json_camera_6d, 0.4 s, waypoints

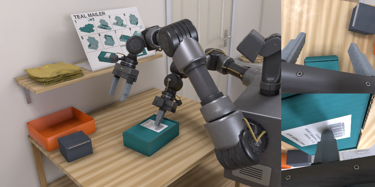R 80 141 1329, -37 93 -6, 73 25 -63, 0. L -92 6 1111, -33 94 9, -57 -28 77, 80. Camera 714, -6 -93 -37
{"right": {"position": [0.080, 0.141, 1.329], "rotation": [0.569, 0.282, 0.773, 0.732, 0.253, -0.632], "gripper": 0.000}, "left": {"position": [-0.092, 0.006, 1.111], "rotation": [-0.749, -0.206, -0.630, -0.573, -0.275, 0.772], "gripper": 0.080}}

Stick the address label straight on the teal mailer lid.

{"right": {"position": [0.101, 0.148, 1.313], "rotation": [0.568, 0.279, 0.774, 0.734, 0.253, -0.630], "gripper": 0.000}, "left": {"position": [-0.091, 0.006, 1.111], "rotation": [-0.748, -0.206, -0.630, -0.574, -0.276, 0.771], "gripper": 0.080}}
